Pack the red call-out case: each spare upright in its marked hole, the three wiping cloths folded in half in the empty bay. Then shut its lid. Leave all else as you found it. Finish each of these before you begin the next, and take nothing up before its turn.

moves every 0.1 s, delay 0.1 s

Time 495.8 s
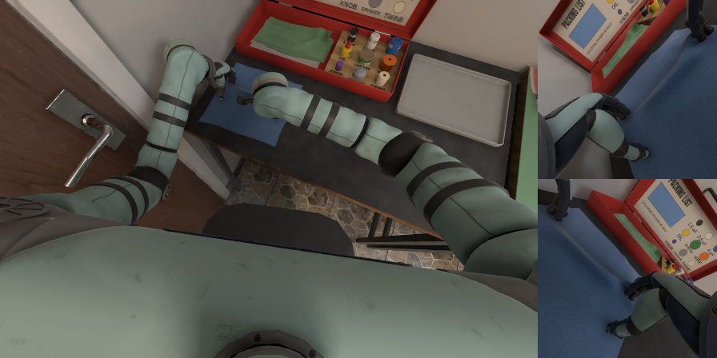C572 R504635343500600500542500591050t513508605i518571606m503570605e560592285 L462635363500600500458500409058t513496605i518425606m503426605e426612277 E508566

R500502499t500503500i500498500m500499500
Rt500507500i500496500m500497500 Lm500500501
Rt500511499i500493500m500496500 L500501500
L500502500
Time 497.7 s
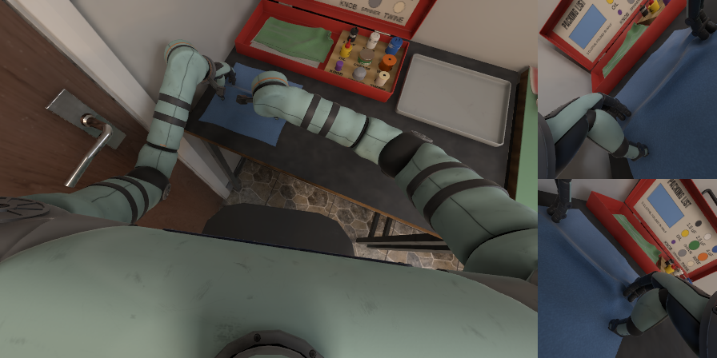C572 R504634343500600500542500591045t513511604i518569605m503568605e560592285 L462635363500600500458500409053t513494605i518430605m503426605e426612277 E508566

R502492504m500501500 Li500498500
R503497505
R503502505
R502505503
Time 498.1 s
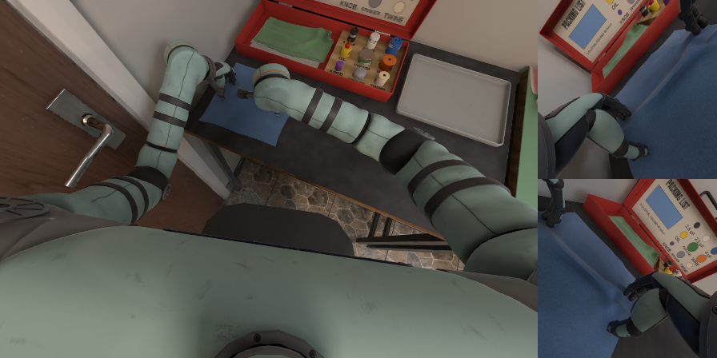C572 R505632345500600500542500591048t513509604i518569605m503570605e560591286 L462635363500600500458500409053t513494605i518430605m503426605e426612277 E508566

R501506501
R500505500
R500503499
hold
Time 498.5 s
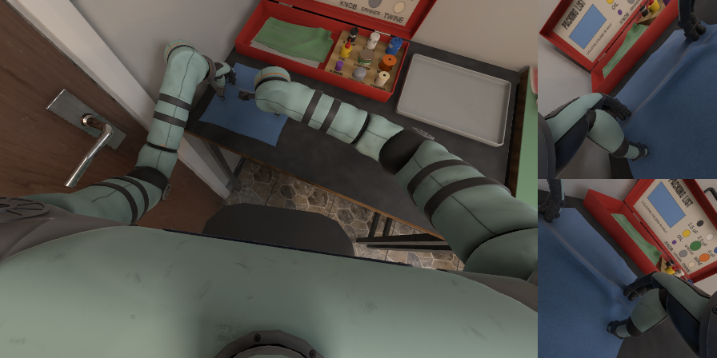C572 R505635346500600500542500591048t513509604i518569605m503570605e559591286 L462635363500600500458500409053t513494605i518430605m503426605e426612277 E508566

hold
hold
hold
R500499500
R500500500
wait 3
R500501500
hold
R500502499
hold
hold
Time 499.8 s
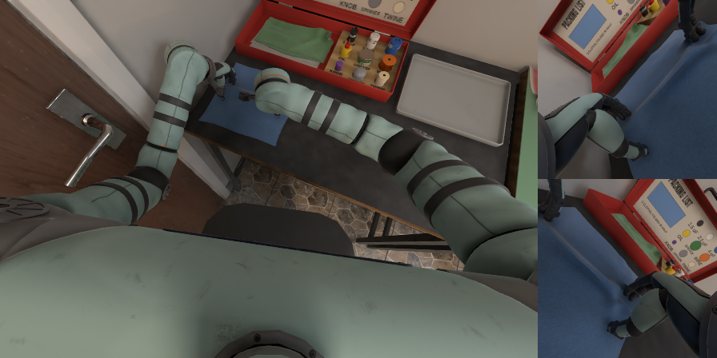C572 R505635346501600500542499591048t513509604i518569605m503569605e559592286 L462635363500600500458500409053t513493605i518429605m503426605e426612277 E508566

Rt500500501m501500501
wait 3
Ri500499500m501500501
Rt500504500i500495500m500495500 Lt500491500i500504500m501506500
Lt501479497i500512499m501510499
Ri500495500m500495500 Lt502467493i499520497m501514498
Ri500495500m500499500 Lt503466490i499522495m500515497
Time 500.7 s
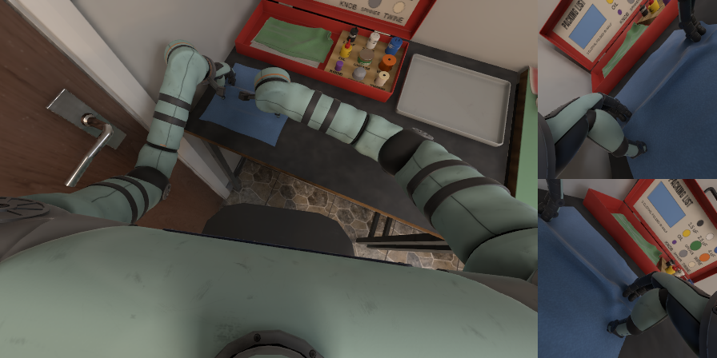C572 R505635346501600500542500591045t513509605i518565605m503569605e559591286 L462635363500600500458500409038t513484604i518435605m504433604e426612278 E508566

Ri500495500 L500501499t503475490i500522494m500514497
Rt500499500i500495500 Lt502486494i500517495m500512498
Ri500494500 L500499499i500513496m500509499
L500501499t501489495i499515495m500507499
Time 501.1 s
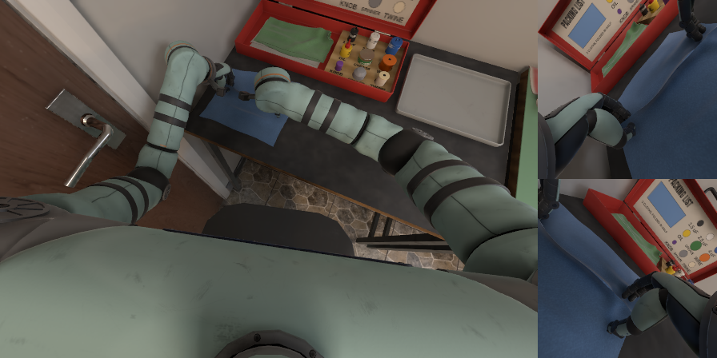C572 R505635346501600500542500591044t512509605i518563606m503568605e559591286 L462636363500600500458500409000t515461598i517449603m504449602e426612277 E508566

Rt501507500i500494499m500497500 Lt501487494i499516494m500507499
Rt501521496i500486496m500493498 Lt501486494i499517494m500507499
Rt503533492i499478493m501489498 Lt501485493i500518493m500507498
Rt503535489i499479492m501488497 Lt502484492i501519492m500507497
